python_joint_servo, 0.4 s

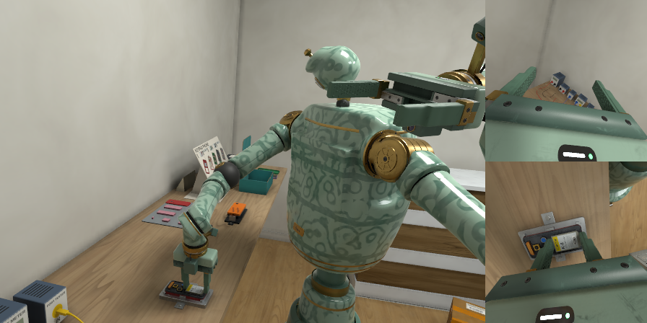R joints 62 0 -79 62 94 -112 42, 462 -2 38, -8 -12 -99, -82 57 -1, 50. L joints 9 65 57 127 -132 86 -1, 394 482 594, 100 -3 -7, -2 -99 16, 110. Torso joints 393. Base. Camera 666 784 608, -37 -90 -24, -93 36 6
right.servo_j([1.090, -0.001, -1.380, 1.076, 1.636, -1.955, 0.735])
right.gripper.move(0.050)
left.servo_j([0.157, 1.141, 1.003, 2.211, -2.297, 1.495, -0.010])
left.gripper.move(0.110)
torso.move(0.393)
base.move(0.000, 0.000, 0.000)

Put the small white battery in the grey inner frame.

right.servo_j([1.089, -0.004, -1.382, 1.074, 1.634, -1.954, 0.737])
right.gripper.move(0.065)
